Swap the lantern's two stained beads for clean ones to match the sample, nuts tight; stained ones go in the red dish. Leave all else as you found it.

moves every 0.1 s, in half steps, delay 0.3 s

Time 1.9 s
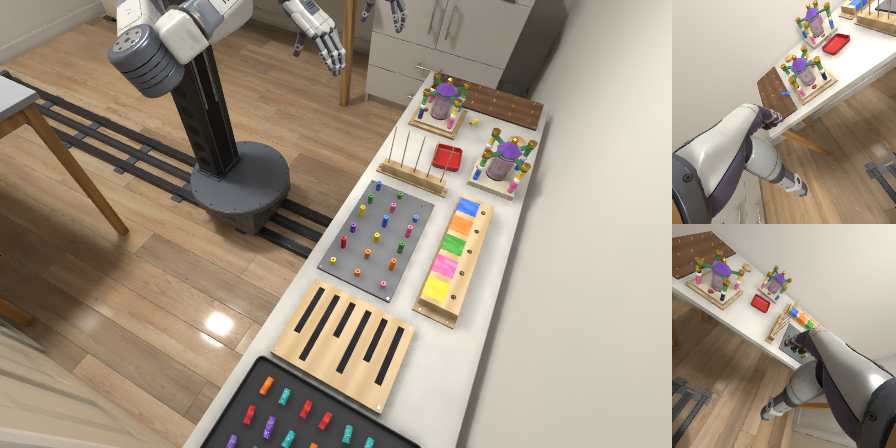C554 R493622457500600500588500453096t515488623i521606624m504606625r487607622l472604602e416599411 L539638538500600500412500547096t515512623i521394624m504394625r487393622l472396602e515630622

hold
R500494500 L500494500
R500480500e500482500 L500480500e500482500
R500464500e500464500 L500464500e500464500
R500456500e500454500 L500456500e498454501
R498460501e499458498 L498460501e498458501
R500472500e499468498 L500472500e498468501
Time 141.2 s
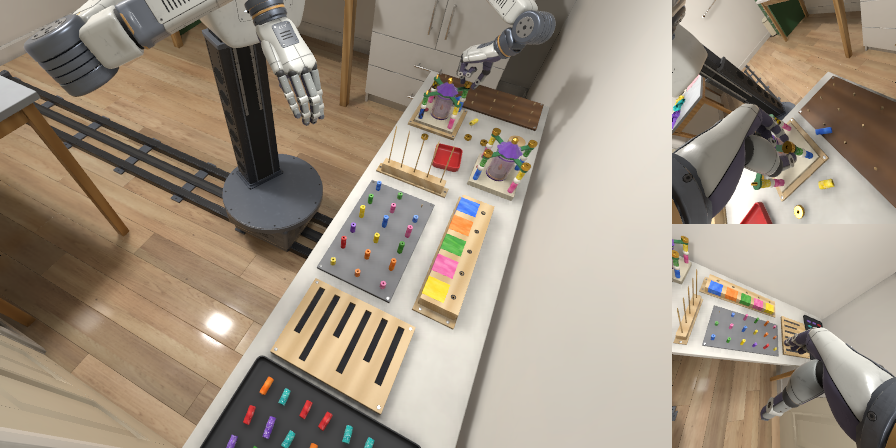C554 R485611404500600500560500420096t515488623i521606624m504606625r487607622l472604602e395588395 L601654488500600500574500433008t515470625i515437626m506457574r490460566l478461559e579589536

L500500500500472500500m500500497r500500497
L500500500500446500500t501484495i502517494m500500497r500500497l501499498
L501500502500416500500m500500497l501500498e505506539
L501500502500396500500i502516495m500500497r500500497l500500498
L501500502500388500500t502483495m500500497r500500497l500500498e504502580
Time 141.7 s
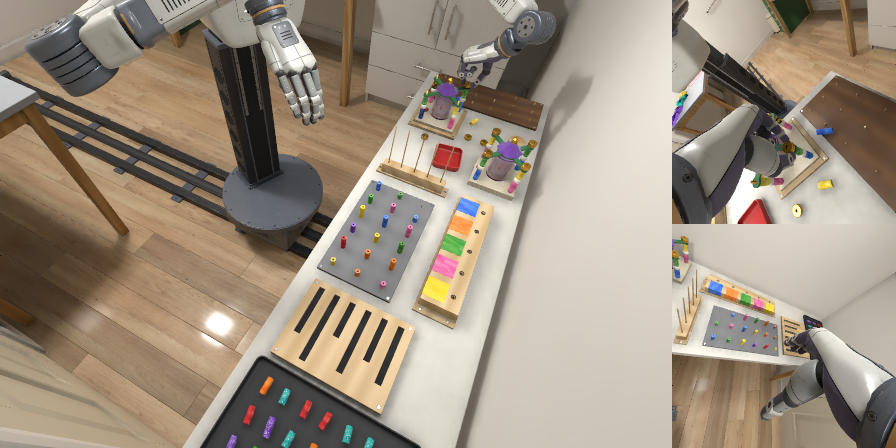C554 R485612404500600500560500420096t515488623i521606624m504606625r487607622l472604602e395588395 L601654488500600500582500443006t515468624i516438625m506457571r490460562l479461556e580590538

L500500500500384500500
L500500500500384500500m500500497r500499498l500499498
L500500500497386500500e485496614
L501500502497386500500
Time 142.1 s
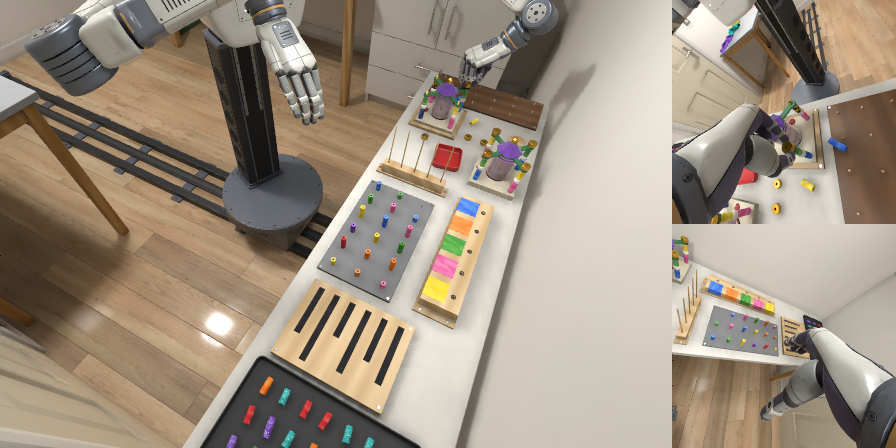C554 R485612404500600500560500420096t515488623i521606624m504606625r487607622l472604602e395588395 L601654488500600501599500513006t514468624i515438625m507456567r490460559l479460554e580590553

L500500500499388498500m500499498r499499499l500499499
L500500500500398500500
L500500500499406498500
L498502501499414498500t503484495m500499499r500499499
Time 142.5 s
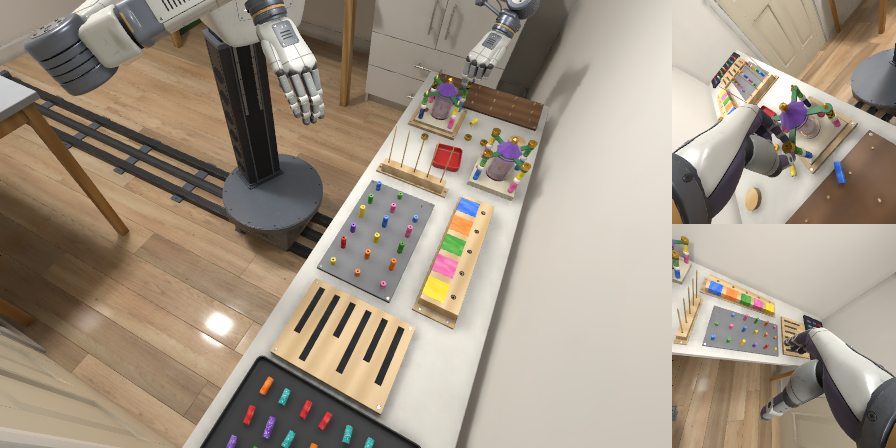C554 R485611404500600500560500420096t515488623i521606624m504606625r487607622l472604602e395588395 L601654488500600501557500582006t515468624i515438625m507456564r490459557l479459552e575590575

L498500501500422500500
L500500500498426501500
L500502500498426501500
L497502500500426500500
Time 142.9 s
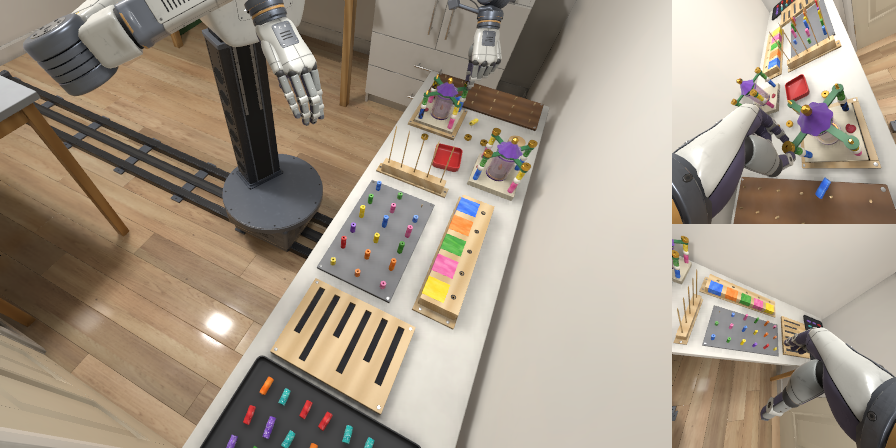C554 R485611404500600500560500420096t515488623i521606624m504606625r487607622l472604602e395588395 L601654488500600501489499599007t515468624i515438625m507455563r490458556l478458551e570590586

L499500498501426502500
L499500498501420502500
L500500500502410499500
L500502500502400499500
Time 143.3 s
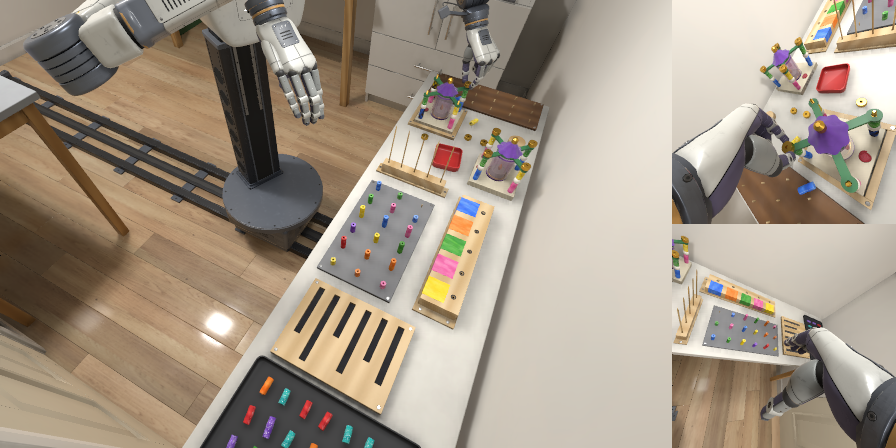C554 R485611404500600500560500420096t515488623i521606624m504606625r487607622l472604602e395588395 L601654488500600500446500584007t514468624i515438625m507455562r490458556l478458551e570590588

L499502498503394500500
L499500498503386500500
L502500499503384500500
L502500499503384500500
